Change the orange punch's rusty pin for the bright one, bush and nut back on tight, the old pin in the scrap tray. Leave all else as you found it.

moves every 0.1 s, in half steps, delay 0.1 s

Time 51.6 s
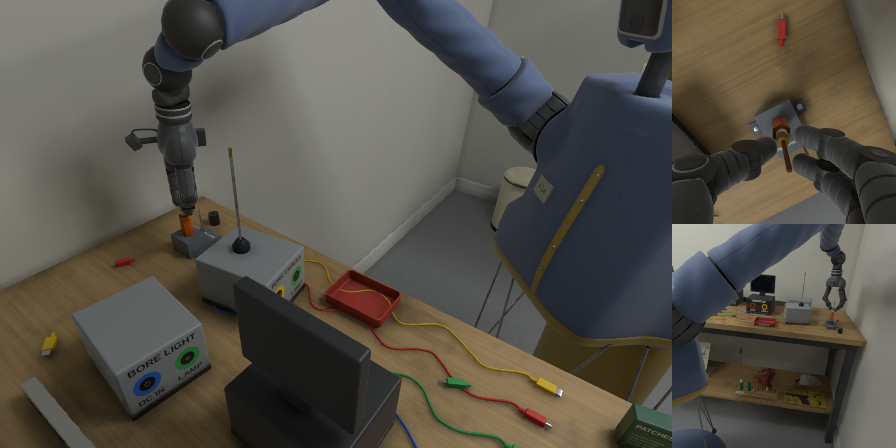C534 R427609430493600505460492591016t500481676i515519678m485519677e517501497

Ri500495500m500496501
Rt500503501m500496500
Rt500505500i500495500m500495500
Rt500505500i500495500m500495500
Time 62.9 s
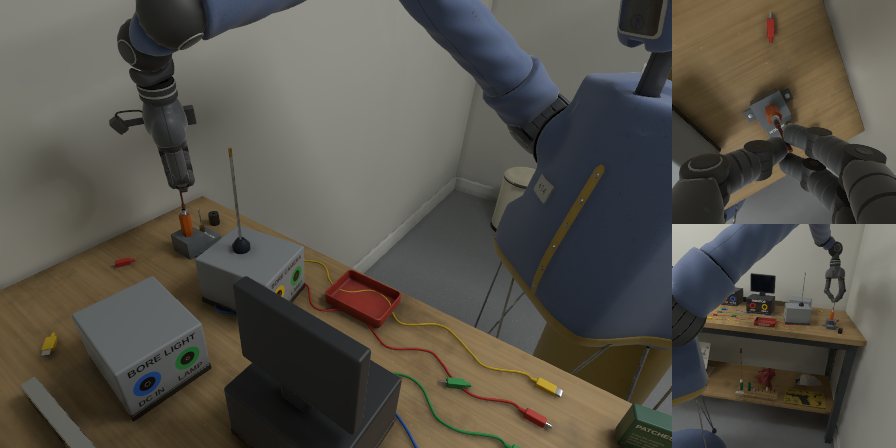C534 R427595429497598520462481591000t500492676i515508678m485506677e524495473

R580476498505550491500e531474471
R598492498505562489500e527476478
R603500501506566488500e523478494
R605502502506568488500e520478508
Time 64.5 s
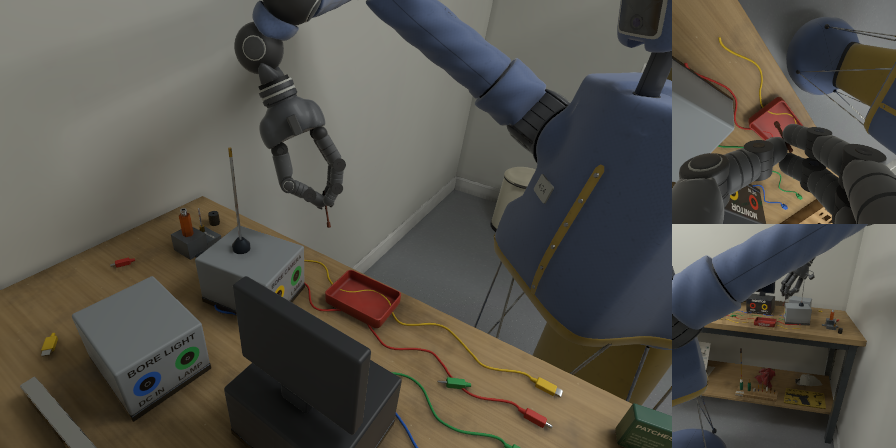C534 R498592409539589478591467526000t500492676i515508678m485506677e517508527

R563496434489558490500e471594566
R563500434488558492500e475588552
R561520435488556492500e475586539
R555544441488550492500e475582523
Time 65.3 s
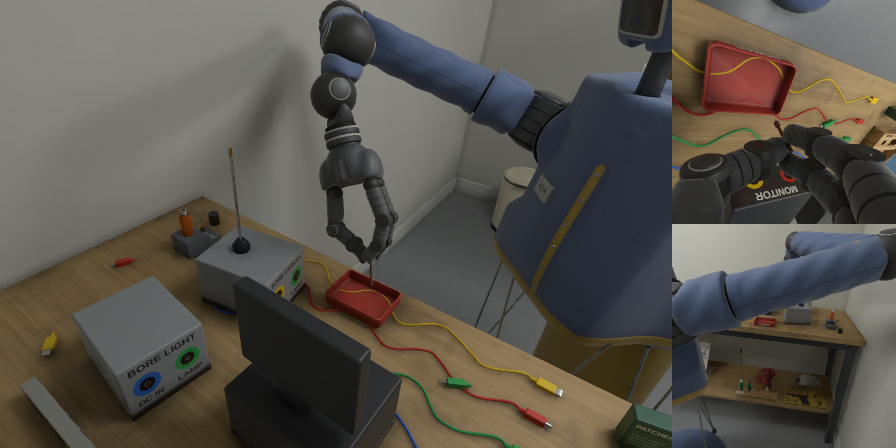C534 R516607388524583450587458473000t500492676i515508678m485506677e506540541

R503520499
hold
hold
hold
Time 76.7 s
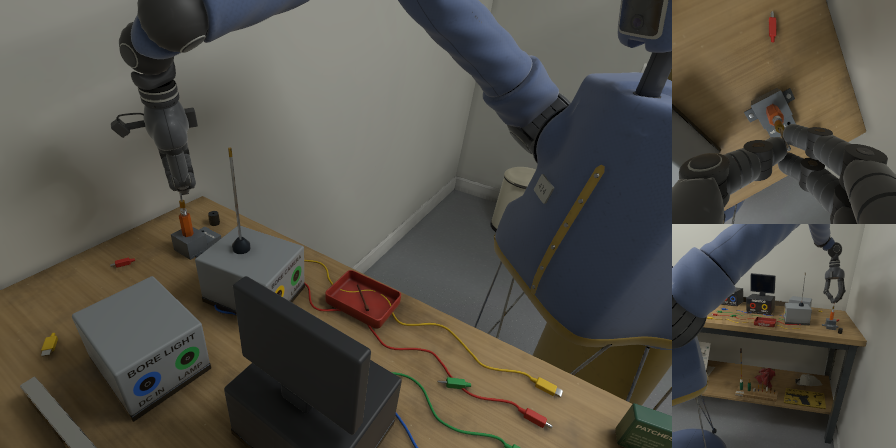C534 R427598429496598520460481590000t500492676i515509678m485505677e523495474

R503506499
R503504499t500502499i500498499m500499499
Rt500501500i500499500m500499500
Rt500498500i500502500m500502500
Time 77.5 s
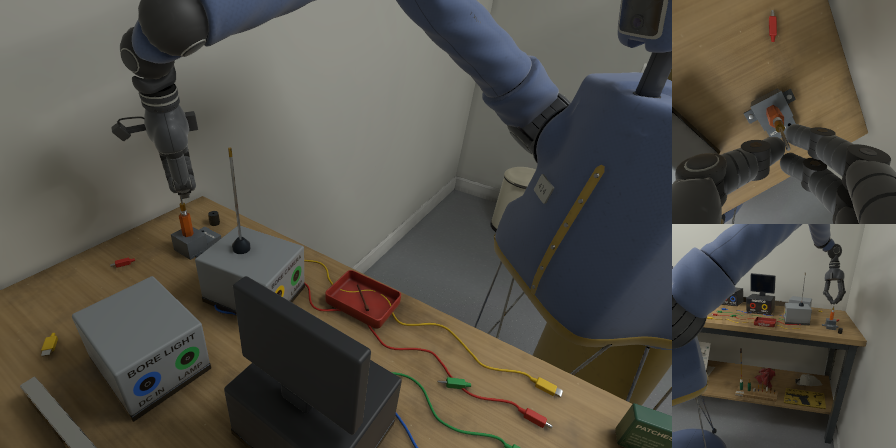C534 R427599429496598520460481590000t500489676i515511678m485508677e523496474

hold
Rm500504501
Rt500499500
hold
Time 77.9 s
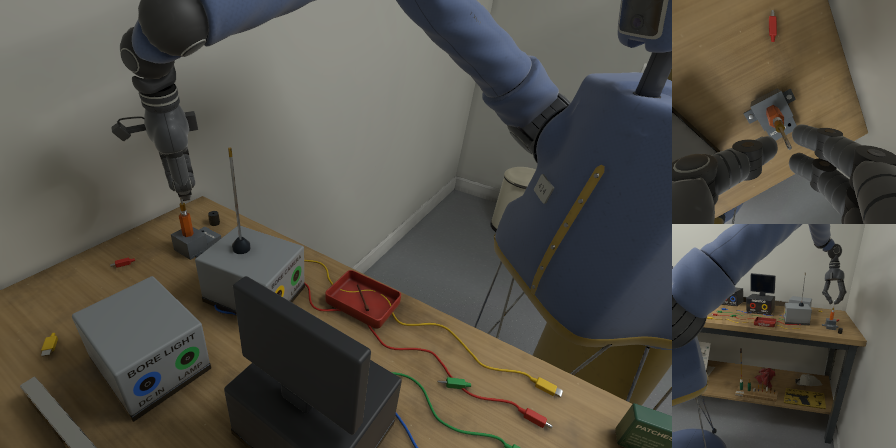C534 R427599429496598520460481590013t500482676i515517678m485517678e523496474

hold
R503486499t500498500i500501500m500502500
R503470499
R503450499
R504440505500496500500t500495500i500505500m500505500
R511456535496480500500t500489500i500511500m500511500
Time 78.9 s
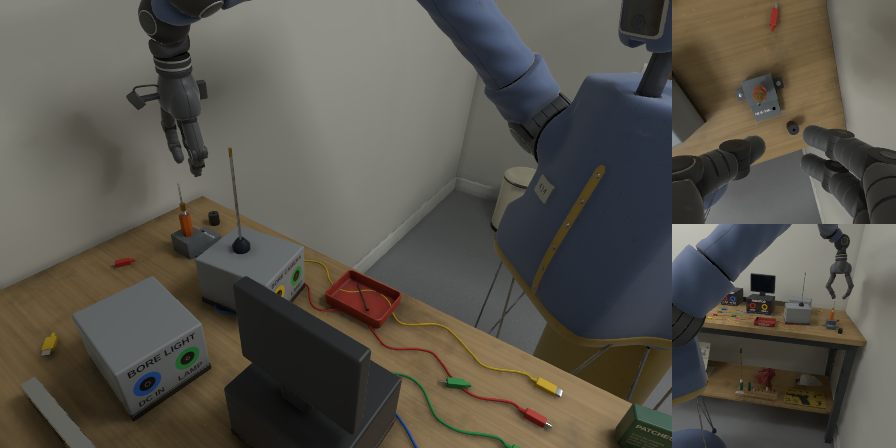C534 R429590441494599513440486579036t500470676i515528678m485528678e529487491

R510572555491462495500i500501500
R510578537493474496500
R507582522495484497500
R504580509
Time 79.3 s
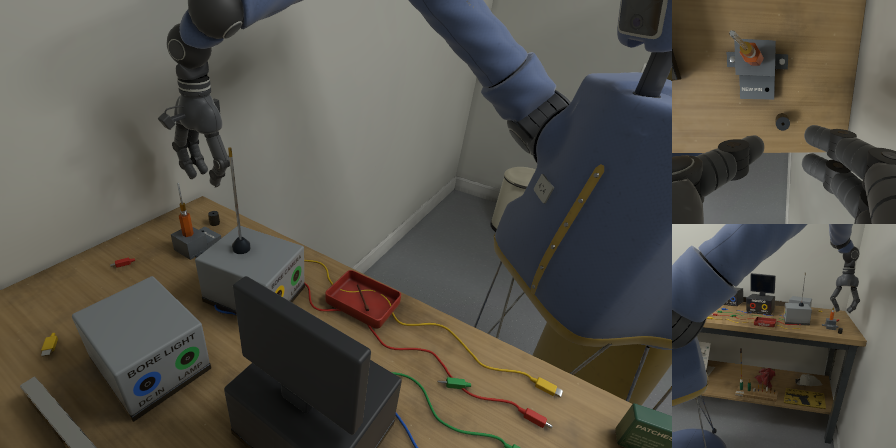C534 R431606454495600505420493560038t500469676i515529678m485529678e527491511

R504574502e459558531
R504552497e466552527
R502532501
R504512497
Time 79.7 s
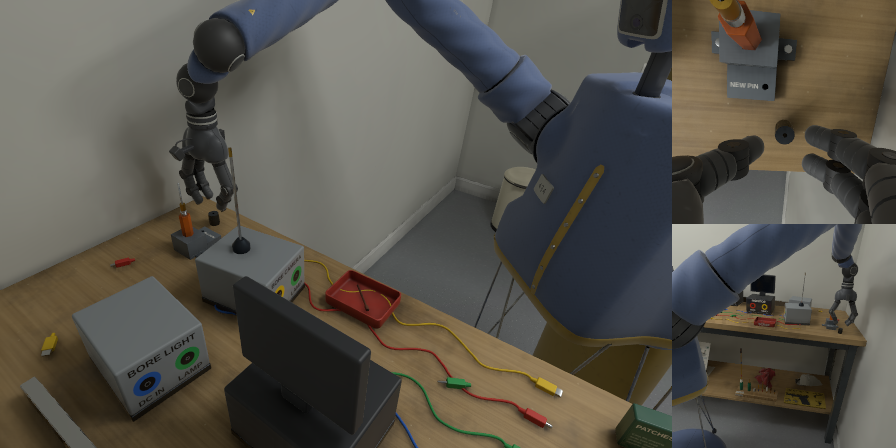C534 R431622455496600503419495558038t500469676i515530678m485529678e520500517

R504502497
hold
hold
R500512500t500503500i500496500m500496500
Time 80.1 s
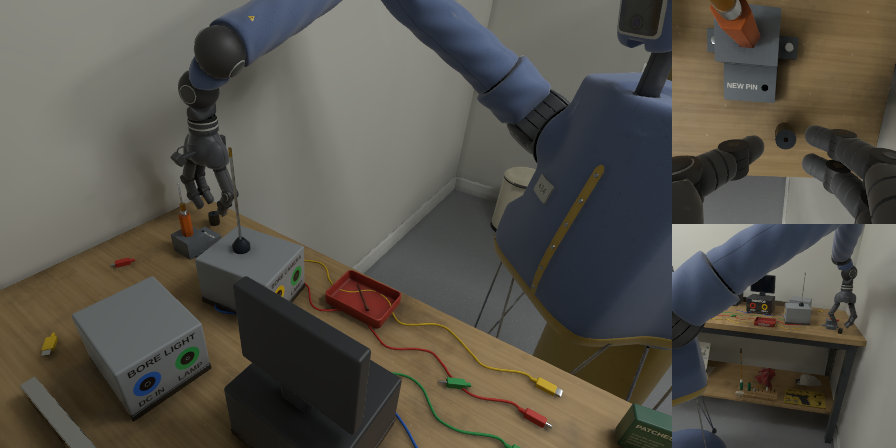C534 R432624455496600503419494558038t500469676i515530678m485529678e520502518

R501526498499500502500t500504500i500495500m500495500
R501532498m500495500
R503528499t500501500i500501500m500499500
R503516499t500503499i500498499m500497499
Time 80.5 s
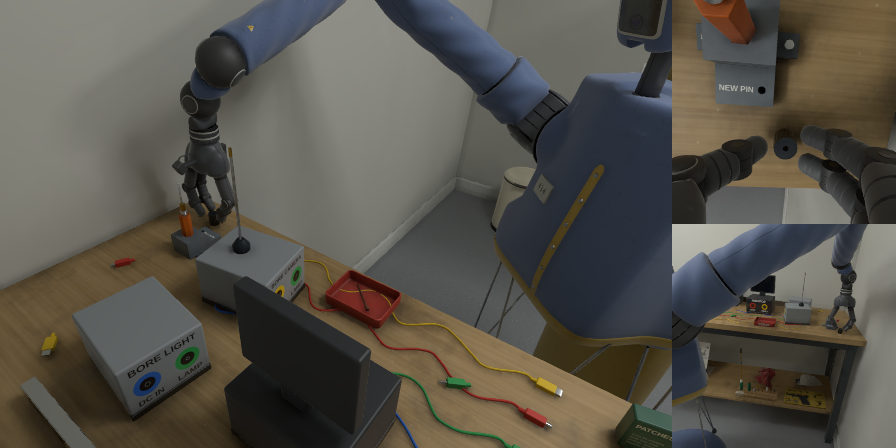C534 R431630455495600503419494558030t500473676i515525678m485525678e518504518

R503502499t500502500i500498500m500499500
Rt500503499i500496499m500497499
Rt500501501i500498501m500498501
Rt500503501i500496501m500496501
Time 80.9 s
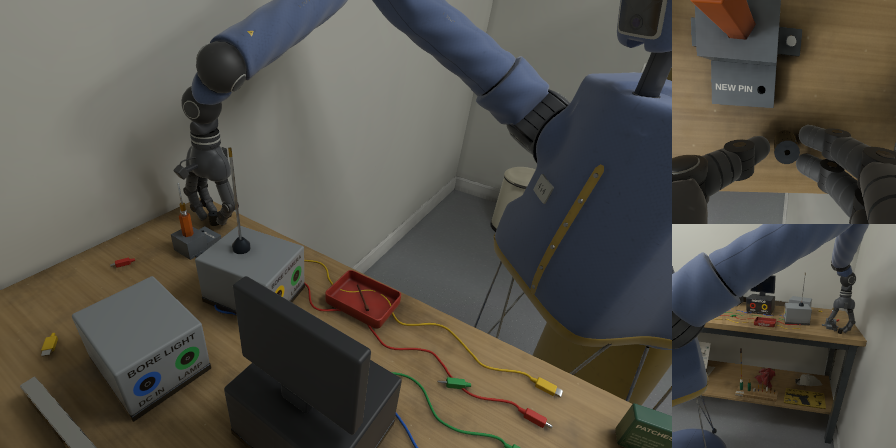C534 R431632455495600503419494558026t500475676i515523677m485523677e517505519

hold
Rt500504500i500495500m500495500
Rt500505500i500494500m500494500
Rt500505500i500494500m500494500
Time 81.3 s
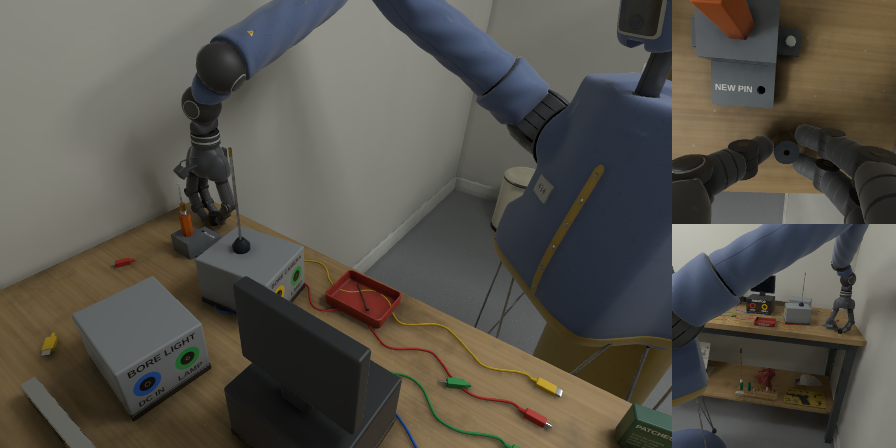C534 R431632455495600503419494558018t500478677i515519678m485519678e517505519

Rt500505500i500494500m500494500
Rt500499500i500498500m500499500
Rt500505498i500496498m500495498
Rt500511495i500492496m500491496
Rt500515494i500490495m500489495
hold
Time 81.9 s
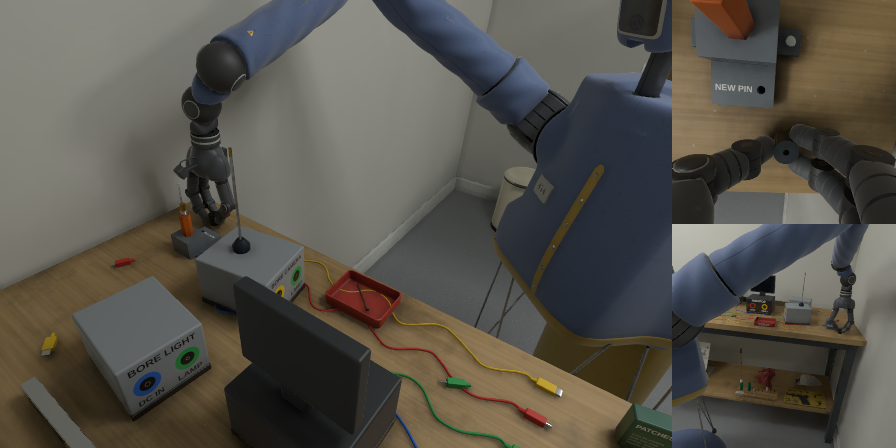C534 R431632455495600503419494558011t500481677i515515678m485515679e517505519

hold
hold
R501482498502502501500
R501464498502504501500
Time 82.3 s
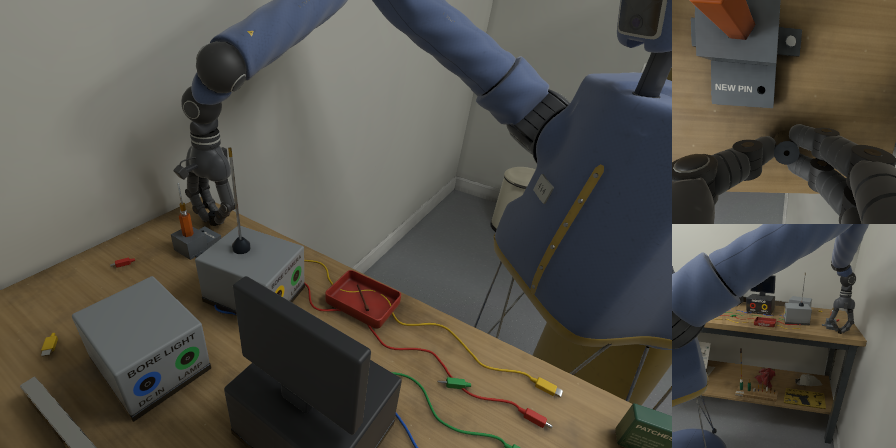C534 R431631455495600503419494558010t500482676i515514678m485514678e517505519

R504438497500508500500
R504416497500512500500
R503398495500516500500
R502394488500516500500
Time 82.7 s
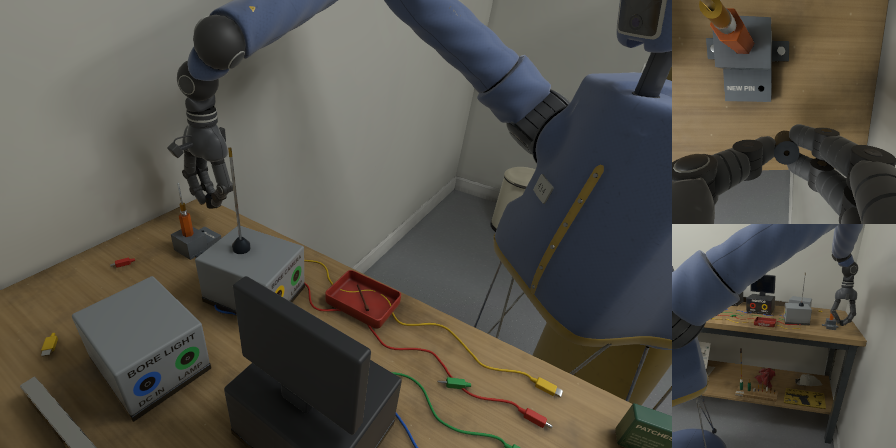C534 R431617455495600504423494564010t500482676i515514678m485514678e521500518

R499398470500516500500
R499406454503516499500
R497416440503516499500
R495428430500516500500
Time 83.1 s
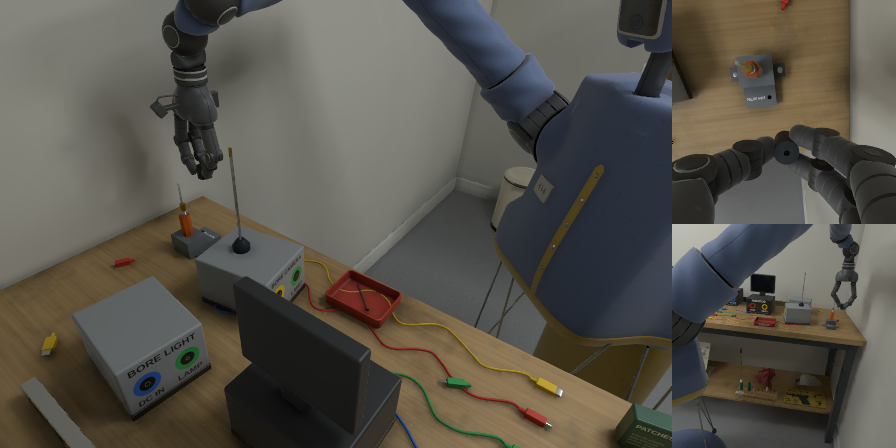C534 R431596448495600504432494573010t500482676i515514678m485514678e526492510

R492454428500514500500
R490474432500510500500
R493492444502508501500
R495498461502506501500
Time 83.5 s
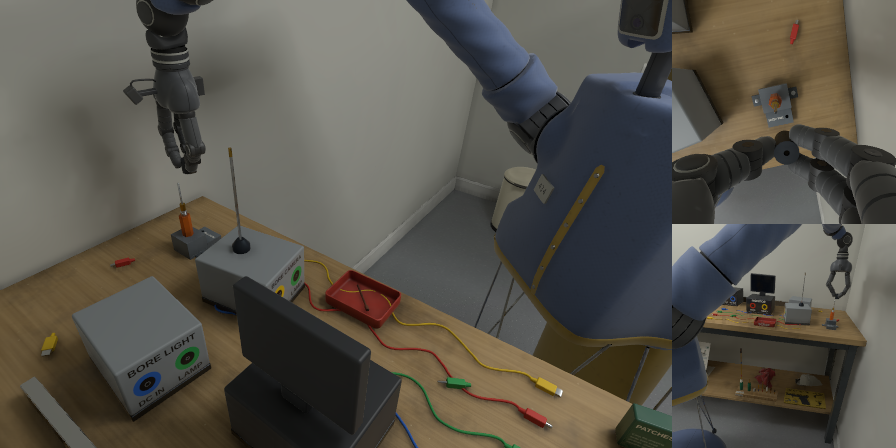C534 R429587434496600504439494579010t500482676i515514678m485514678e526491495

R498498481
R501496494
hold
hold
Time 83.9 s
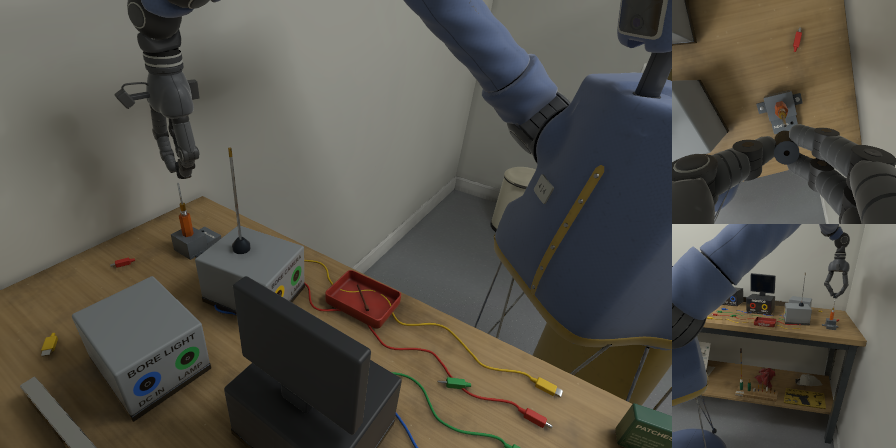C534 R428588430496600505440493580010t500482676i515514678m485514678e525492489

hold
R500500496
R498502495
R496502494501500498500
R496502494
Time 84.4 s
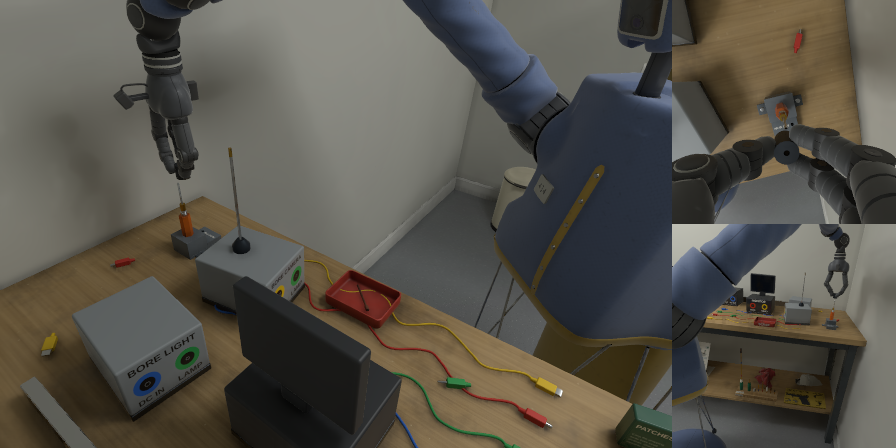C534 R427588430496600505440493580010t500482676i515514678m485514678e524492489

R496504494
R496504495501500498500
R496502495
R496502494
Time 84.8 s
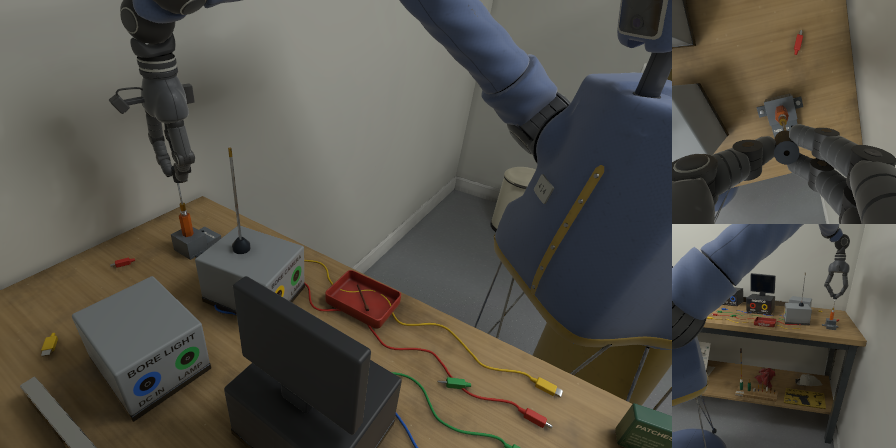C534 R426589429498600506440494580010t500482676i515514678m485514678e523494485

R500504496
R502506496
R503506499
R503506499
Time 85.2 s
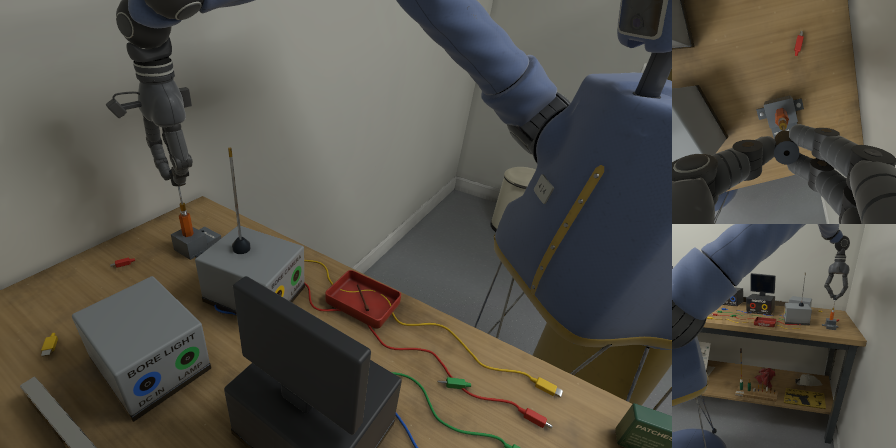C534 R425591428498600506440494580010t500482676i515514678m485514678e522495484

R503508499
R504508497
R504508497
R503508499
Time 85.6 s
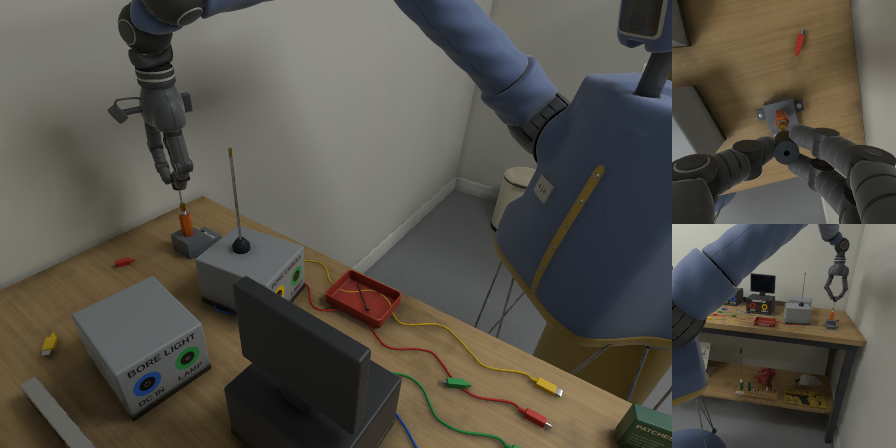C534 R425593428498600506440494580010t500482676i515514678m485514678e522496485

R503506499
R503506499
R504508497
R502508496
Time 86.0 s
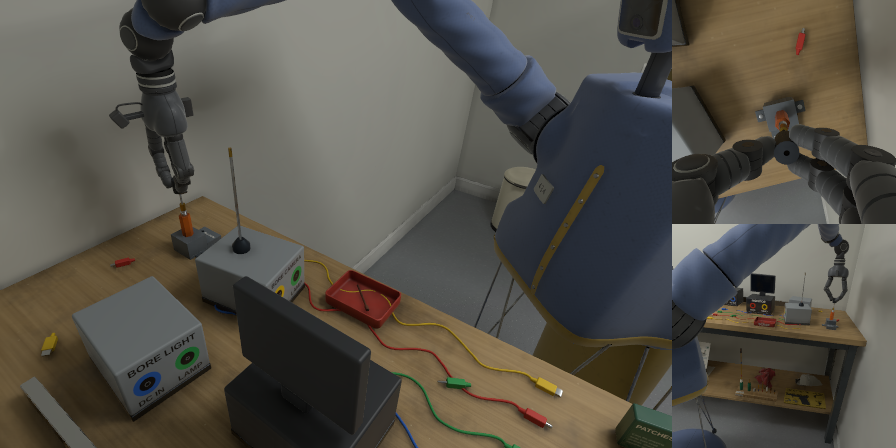C534 R425596428498600506440494580010t500482676i515514678m485514678e521496486

R501508498
R503506499
R504506497
R504506497
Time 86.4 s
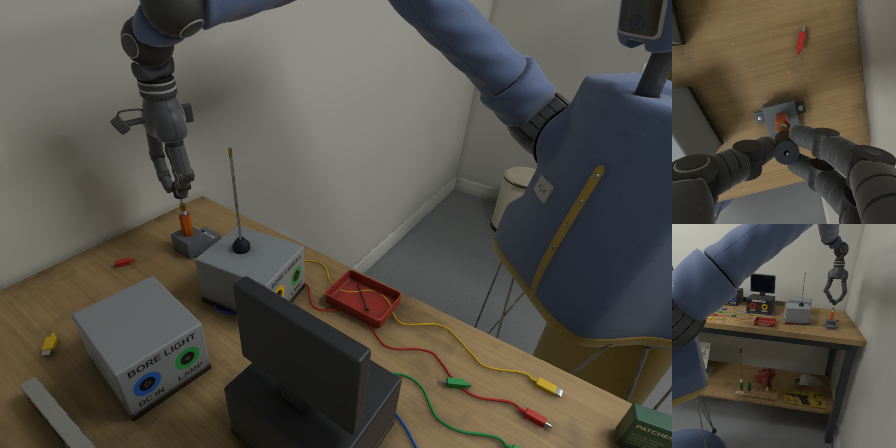C534 R425598428498600506440494580010t500482676i515514678m485514678e520497487

R504508497
R503508499
R503508499
R502508496i500492498m500489496
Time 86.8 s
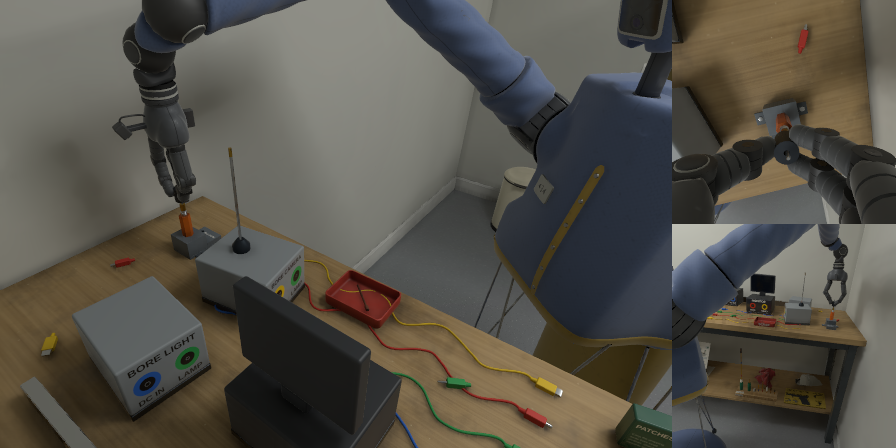C534 R425600428498600506440494580010t500482676i515514678m485514678e519498487

hold
hold
hold
hold
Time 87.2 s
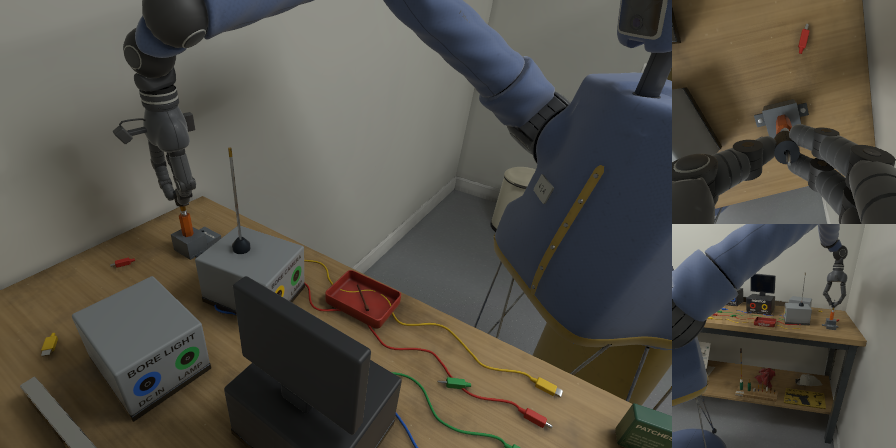C534 R425602428498600506440494580010t500482676i515515678m485514678e519499488

R504500502499500502500
R504504502500500504500
R504508500
R504508497501500503500
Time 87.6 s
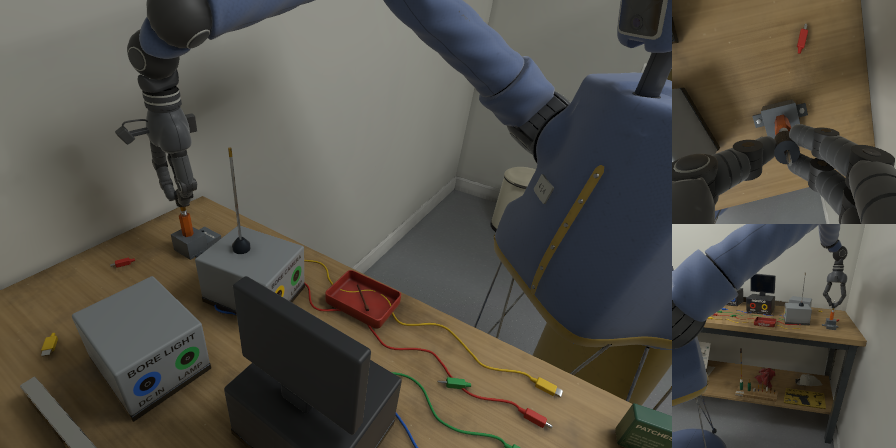C534 R425603428496600506440493580010t500482676i515515678m485514678e519499490

R502508496i500491496
R501508498
R503506499
R503504499
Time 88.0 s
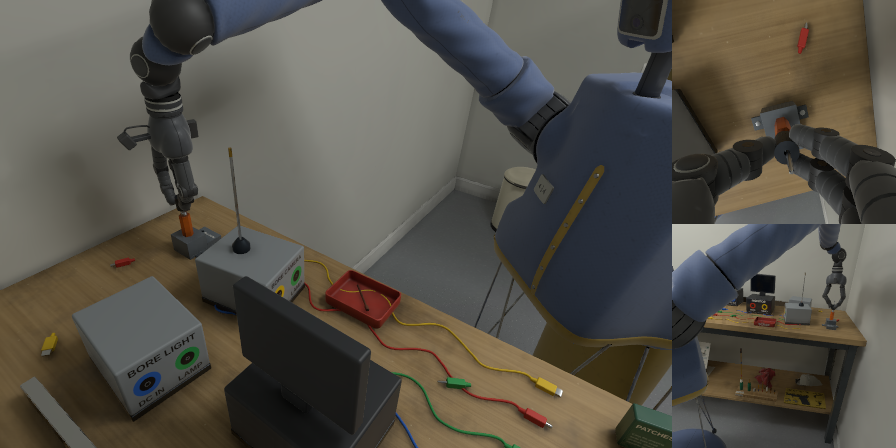C534 R425605428495600506441492580010t500482676i515514678m485514678e518500490

R504504497
R504504497
hold
hold
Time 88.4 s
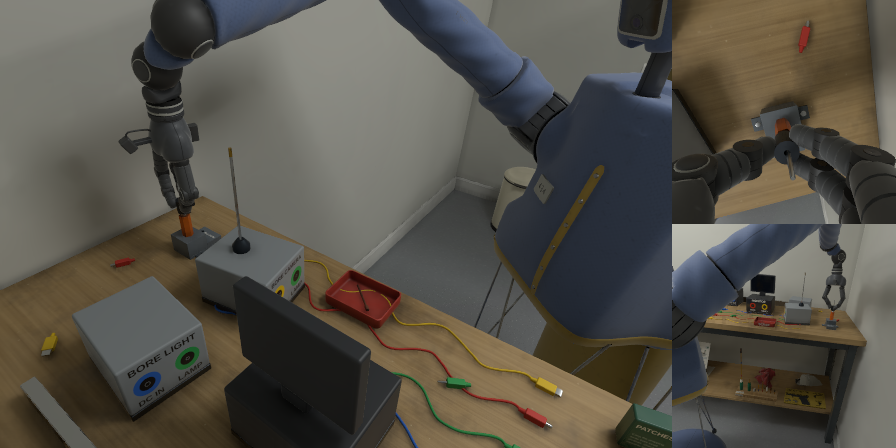C534 R425607428495600506440492580010t500482676i515514678m485514678e518501491

hold
R503500499
R501502498500508500500
R501500498500548500500
R500498496500590500500
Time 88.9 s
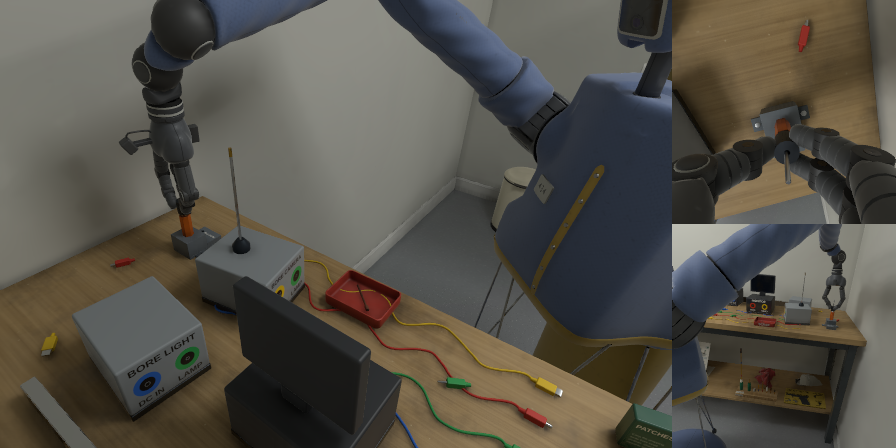C534 R425607428496600506442493581010t500482676i515514678m485514678e517501491

R499498497502610501500
R499498497502612501500
R499498497502610501500
R501496498502608501500
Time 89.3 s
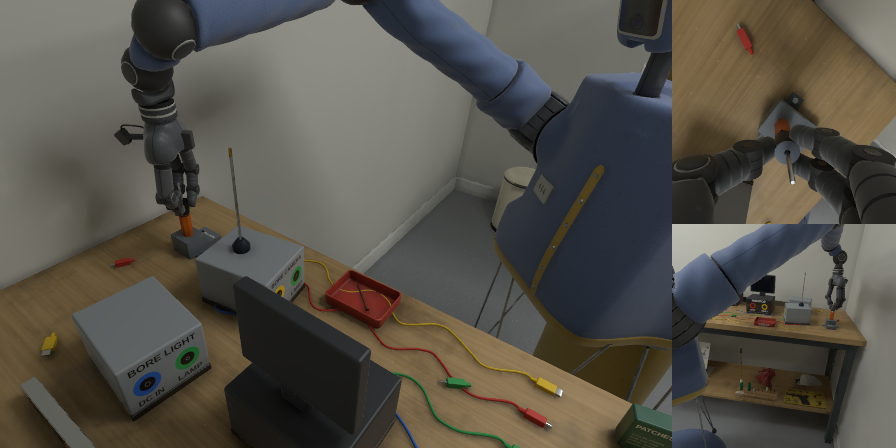C534 R425608428501600507514493599010t500482676i515515678m485514678e512509489

R500498500500606500500e484528492
R500498500500600500500e492514494
R502496501502598501500e493514496
R502498501502596501500e491516504
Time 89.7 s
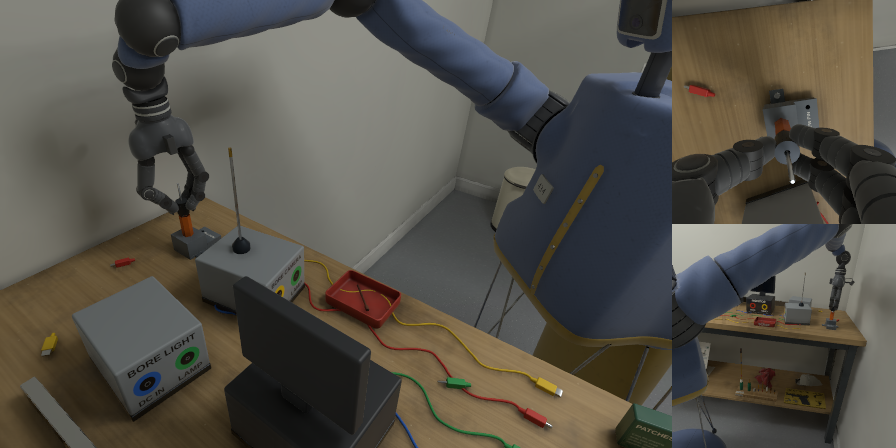C534 R424608428506600504580493560010t500482676i515514678m485514678e509514489

R502498501502594501500e493518514
R502498501500592500500e492518520
R504498502500592500500e490518524
R504498500500592500500
